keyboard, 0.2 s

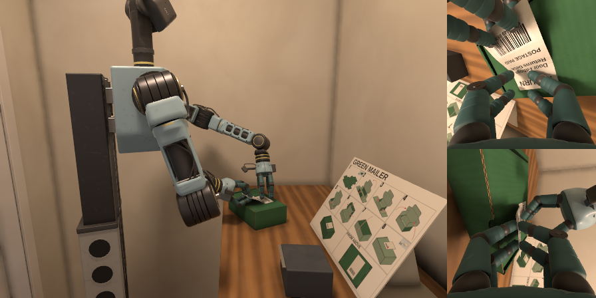R 89 375 995, 84 39 38, 36 -92 16, 0, tips 19 -12 127, 19 2 124, -19 3 125, -19 -10 127. L 167 385 1016, 5 90 -43, 3 43 90, 20, tips 19 17 131, 19 -19 131, -19 -19 131, -19 19 131. Base. Camera 1260, 0 19 98, 100 1 0

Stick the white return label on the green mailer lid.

R> a2 s1 thumb 0 -1 2 index 0 5 4 middle 0 4 4 ring 0 -4 4 L> z14 thumb 0 1 0
